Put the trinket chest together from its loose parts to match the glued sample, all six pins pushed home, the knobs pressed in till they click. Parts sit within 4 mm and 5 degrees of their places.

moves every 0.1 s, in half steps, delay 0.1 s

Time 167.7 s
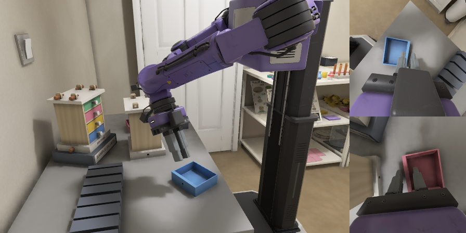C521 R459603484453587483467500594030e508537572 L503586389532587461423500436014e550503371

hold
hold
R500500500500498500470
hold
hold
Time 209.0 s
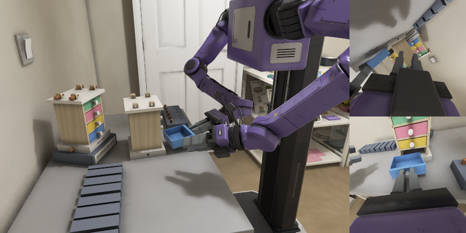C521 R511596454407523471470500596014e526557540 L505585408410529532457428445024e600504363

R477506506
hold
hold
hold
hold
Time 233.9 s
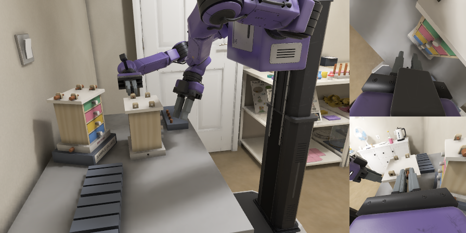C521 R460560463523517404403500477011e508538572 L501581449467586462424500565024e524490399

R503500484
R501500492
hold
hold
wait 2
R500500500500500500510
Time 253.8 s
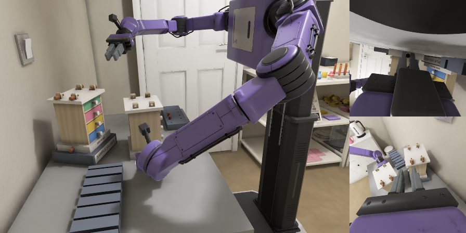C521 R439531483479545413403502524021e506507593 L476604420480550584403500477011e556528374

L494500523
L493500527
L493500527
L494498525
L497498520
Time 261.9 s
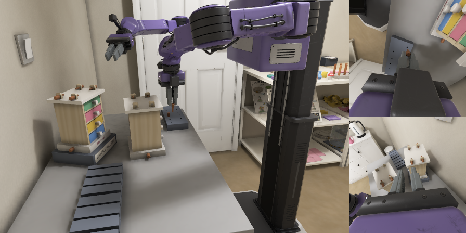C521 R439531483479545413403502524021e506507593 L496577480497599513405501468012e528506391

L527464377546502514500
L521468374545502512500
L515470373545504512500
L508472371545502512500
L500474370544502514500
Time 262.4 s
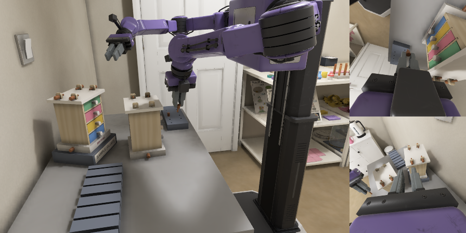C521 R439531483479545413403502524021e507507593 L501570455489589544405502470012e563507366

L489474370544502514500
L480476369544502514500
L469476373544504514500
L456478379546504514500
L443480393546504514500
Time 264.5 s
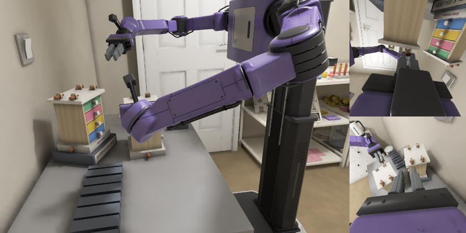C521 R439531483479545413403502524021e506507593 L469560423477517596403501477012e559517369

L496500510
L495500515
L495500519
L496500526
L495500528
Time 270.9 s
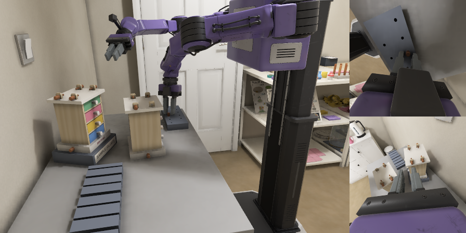C521 R439531483479545413403502524021e507507593 L491600511494598484407500536020e516511446

L500500500500500500497
hold
L500498500502500500497
hold
L500500498500500500497
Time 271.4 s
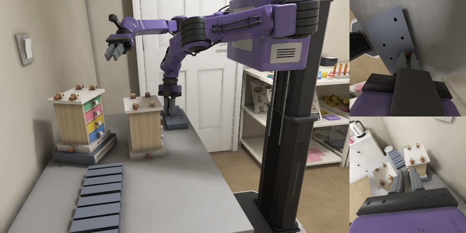C521 R439531483479545413403502524021e506507593 L491600511494599484407500536015e516511446

hold
L500500500500500500497
L500500500
hold
hold
L500478500
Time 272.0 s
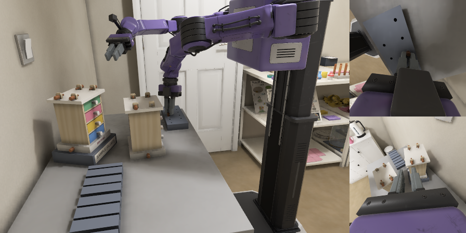C521 R439531483479545413403502524021e507507593 L491600511494599484407500536011e516511446

L500454498
L497430491504498501500
L493422479508496499500e490462450
Re502498502 L490418452520494499500
L491418423531490499500
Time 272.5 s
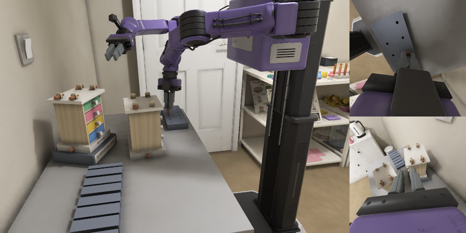C521 R439531483479544413403502524021e506507593 L490590509494599487406499535011e514505438

L496422402540486501500e519478317
L506430390545484499500e542496300
L518438383547484500500e569512297
L524444380547484498500
L531452379547484498500
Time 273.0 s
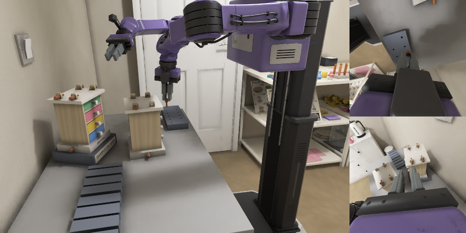C521 R439531483479545413403502524021e506506593 L490575489494599514404490524011e523503400

L533460378547484498500
L535464378547484496500
L533468376547484496500
L531470375547484496500
L527472375547484496500
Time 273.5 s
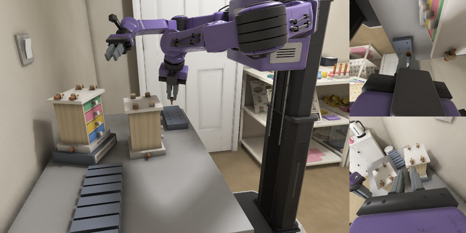C521 R439531483479545413403502524021e506506593 L497566465492589545401486510011e553506370

L521476374547484496500
L515478375549486496500
L505482377549486498500
L494484379549486498500
L479486387547486498500
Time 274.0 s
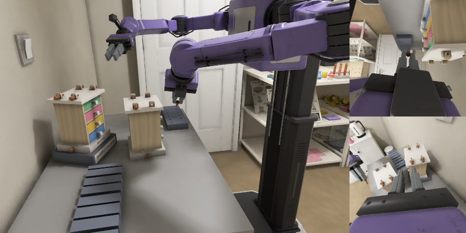C521 R439531483479545413403502524021e506506593 L500562440488570571401488495011e581505362

L465488395547488496500
L450490412549488496500
L436494432549490498500
L431498462549490498500
L431500488549490500500
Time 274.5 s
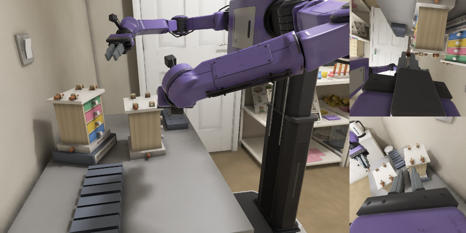C521 R439531483479545413403502524021e507506593 L492560421482543589402494483011e578508362

L442502517543492499500
L456502535536492500500e455542515
L474500536524496500500e476528510
L487500526
L496498513
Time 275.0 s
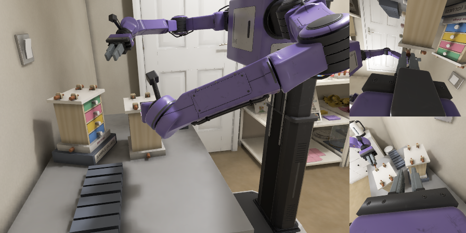C521 R439531483479545413403502524021e506506593 L482560424478518596402500478011e570514365

hold
hold
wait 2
L500500502
L499500506
L498500512
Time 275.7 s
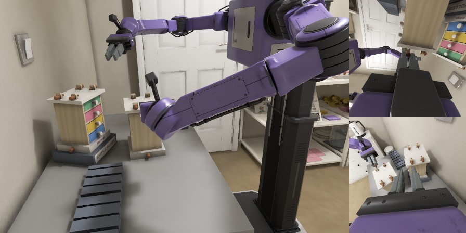C521 R439531483479545413403502524021e506506593 L482560425478517596403500478011e569514365

L497500516
L497500520
L494500523
L493498527
L493498529
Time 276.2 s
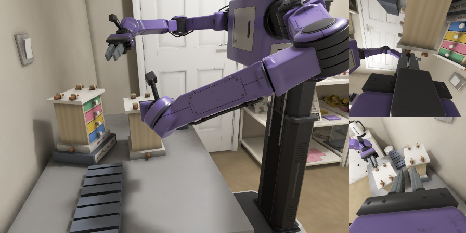C521 R439531483479545413403502524021e506506593 L481560429478517596403500478011e568515365

L496500524
L497500516
L499500508
hold
hold
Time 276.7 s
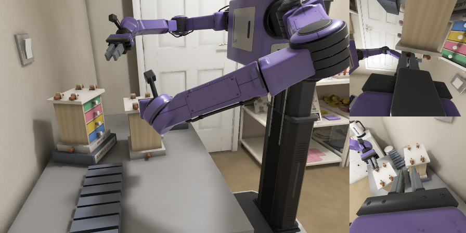C521 R439531483479545413403502524021e506506593 L480560433478517596402500478011e567515366

hold
hold
L500500500500500500510
hold
hold
hold
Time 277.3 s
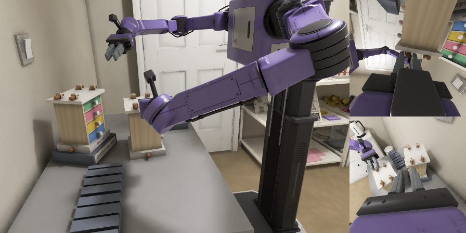C521 R439531483479545413403502524021e506506593 L480560433478517596402500478021e567515366

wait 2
L505496483
L504494464
L487494443500496500500
L466496437500494500497
L441502454500498500500
L429506476500502500497
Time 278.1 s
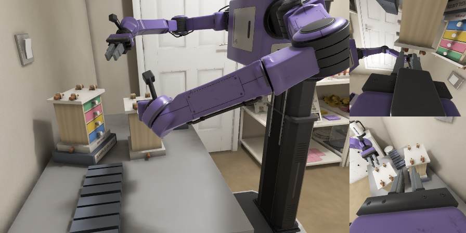C521 R439531483479545413403502524021e506506593 L478559424476517596403500476018e566515366

L442506496
L466504507500502500497
hold
L499500504500500500497
hold
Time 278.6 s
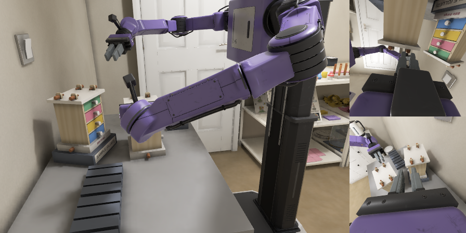C521 R439531483479545413403502524021e506506593 L469560423478517596403500478008e558517369

L500500500500500500497
hold
hold
hold
hold
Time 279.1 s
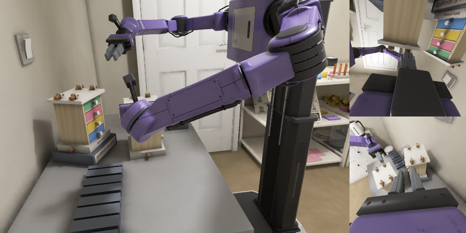C521 R439531483479545413403502524021e506506593 L469560423478517596403500478000e558517369

hold
L499500506
L496498511
L495498515
L495498517
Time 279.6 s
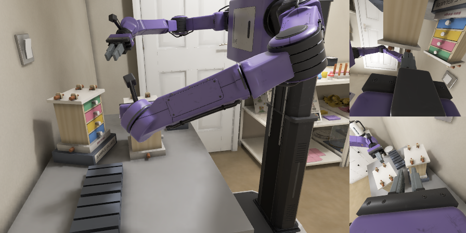C521 R439531483479545413403502524021e506506593 L469560424478517596403500478000e558517370

L497498518
L497498518
hold
hold
hold
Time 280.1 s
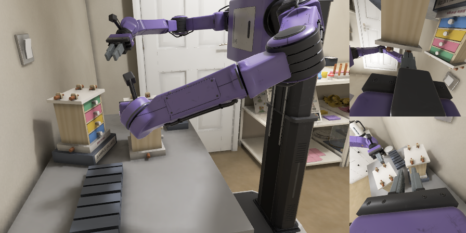C521 R439531483479545413403502524021e506506593 L468559427478517596403500478000e558517370

L501500496
L504500487
L506500479
L505500481
hold
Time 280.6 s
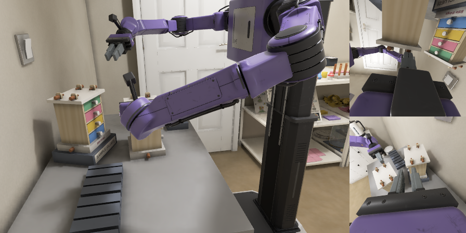C521 R439531483479545413403502524021e506506593 L469560425478517596403500478000e558517369

hold
L500500498
hold
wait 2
L504492478498500500540
L507482457498500500540
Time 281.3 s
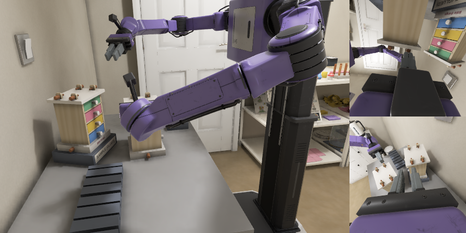C521 R439531483479545413403502524021e506506593 L469560424478517596403500478002e558517369

L508462439500500500540
L507448436500500500540
L502454454502500500537
L500472474
hold
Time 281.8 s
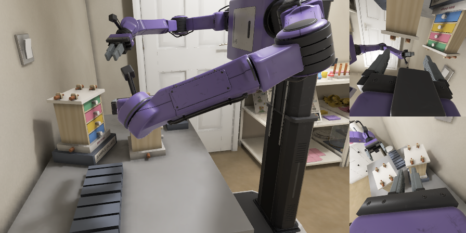C521 R439531483479545413403502524021e506506593 L470552414478518596403500477094e561514368

hold
hold
hold
hold
hold
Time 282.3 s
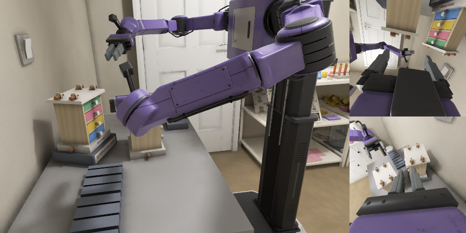C521 R439531483479545413403502524021e506506593 L470551413478517596403500478094e561514368

hold
hold
hold
hold
hold
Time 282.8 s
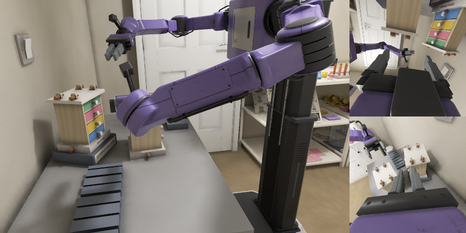C521 R439531483479545413403502524021e506506593 L470551413478517596403500478094e561514368

done
